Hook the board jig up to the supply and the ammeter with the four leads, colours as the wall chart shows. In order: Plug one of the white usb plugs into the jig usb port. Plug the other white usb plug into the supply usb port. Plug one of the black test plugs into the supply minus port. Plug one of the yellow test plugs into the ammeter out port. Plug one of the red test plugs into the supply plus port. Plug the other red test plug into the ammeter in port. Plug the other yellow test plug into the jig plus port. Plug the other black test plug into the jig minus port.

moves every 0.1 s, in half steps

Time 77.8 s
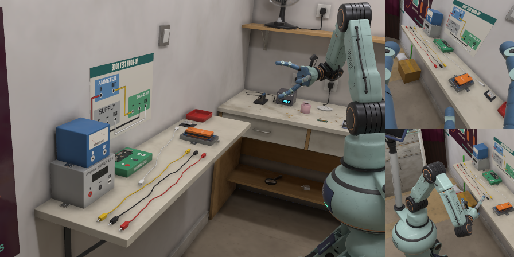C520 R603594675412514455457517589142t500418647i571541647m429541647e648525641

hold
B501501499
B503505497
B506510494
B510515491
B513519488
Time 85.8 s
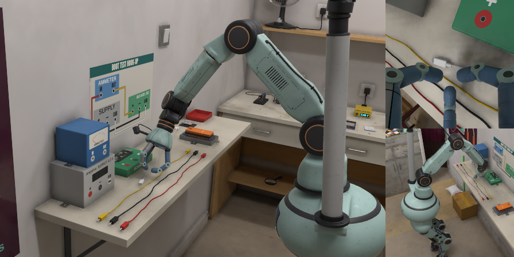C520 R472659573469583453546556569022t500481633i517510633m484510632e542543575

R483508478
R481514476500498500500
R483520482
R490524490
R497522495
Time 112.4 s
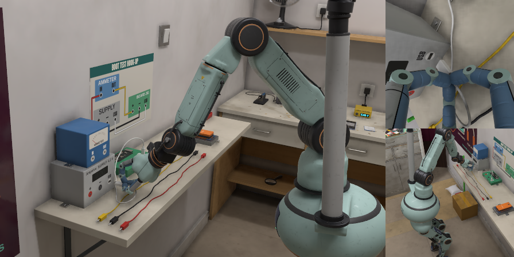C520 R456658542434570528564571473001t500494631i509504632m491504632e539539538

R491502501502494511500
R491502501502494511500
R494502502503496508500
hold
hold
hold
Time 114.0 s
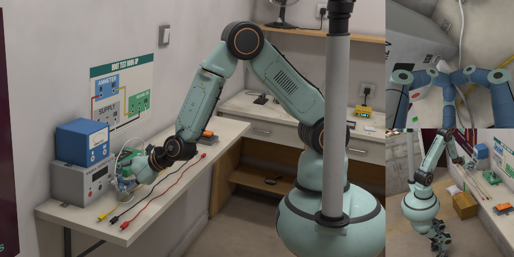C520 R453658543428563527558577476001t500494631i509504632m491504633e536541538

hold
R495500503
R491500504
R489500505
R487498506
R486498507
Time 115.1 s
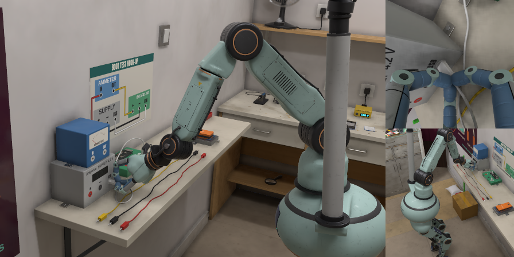C520 R451658544428564527559577476002t500495630i509506632m491506633e535542538

hold
hold
R495500503
R498500501
R502502499
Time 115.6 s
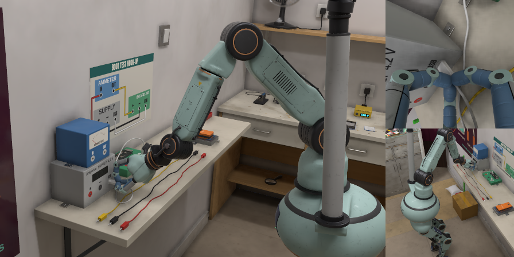C520 R451658544428563527559577476002t500495630i509506632m491506633e535542538

R505502497
hold
hold
R503500501
hold
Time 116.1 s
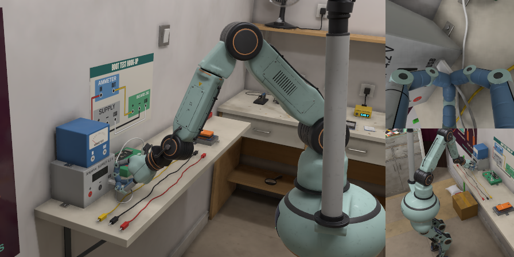C520 R451658544427563527558577476001t500494631i509504633m491504633e536542538

hold
Rt500499499i496499496m504498496
Rt500492501i502503499m497502499
Rt500488502i507505500m493505500
Rt500490502i508506501m492506501
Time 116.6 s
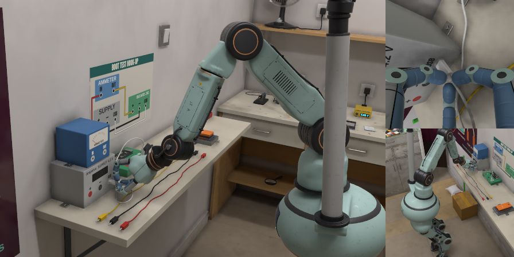C520 R452658544428563527559577476014t500484632i512507632m487507632e536542538

hold
Rt500498500
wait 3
R500498500
R503494498
R509488496
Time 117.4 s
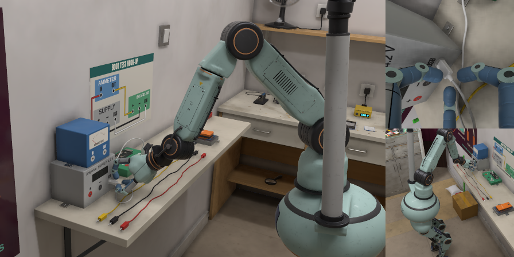C520 R452657544428563527559577476023t500481632i517510633m483510633e536541538

R519476492
R525464488500498500500
R530458480501492494500
R529460475502484489500
R521472474504476485500
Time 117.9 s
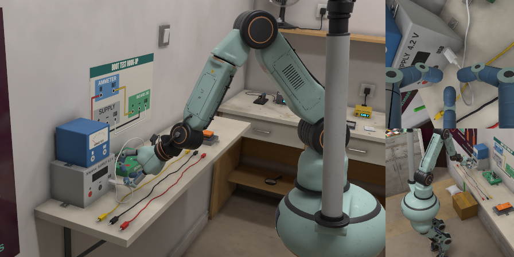C520 R459648539428566523563575480023t500481632i517510633m483510633e545532538

R513484477505470482500
R506492477503468483500
R503494476503466483500
R501496477504466485500
R502500474503466486500
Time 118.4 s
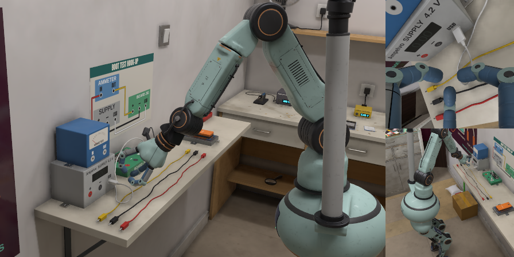C520 R461646532435576506576565505023t500481632i517510633m483510633e551528541

R500500476503466486500
R499500477503466486500
R499502477502466489500
R499502477502464489500
R498502475500464490500
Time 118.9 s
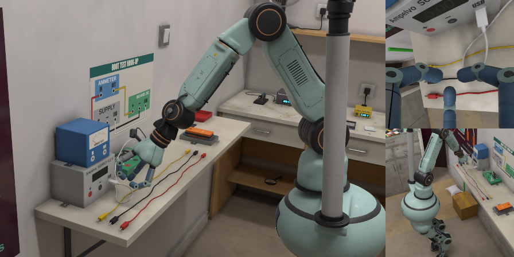C520 R461647525445583488577555533023t500481632i517510633m483510633e550529543

R499504477499464491500
R498504475500462493500
R496504476500464493500
R495506479498466494500
R496510481498464494500
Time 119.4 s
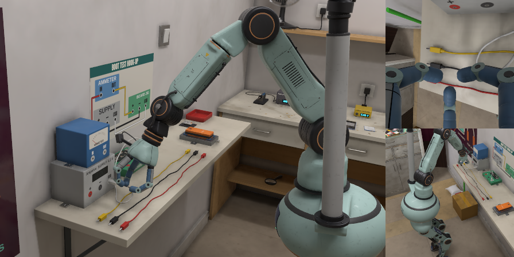C520 R461649518459587472565550558023t500481632i517510633m483510633e546532544

R496510481497464495500
R496512481497464495500
R495514482496464498500
R494516485496464498500
R495516489496468498500
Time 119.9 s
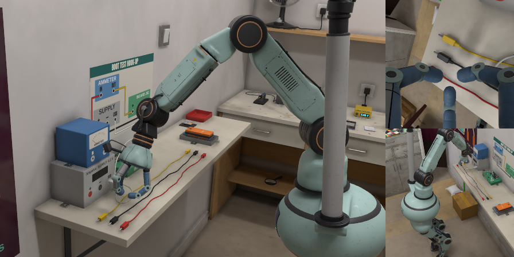C520 R460652512474587458543549576023t500481632i517510633m483510633e539538545

R496516491496476498500
R495520489497486499500
R495524486
R498516489
hold
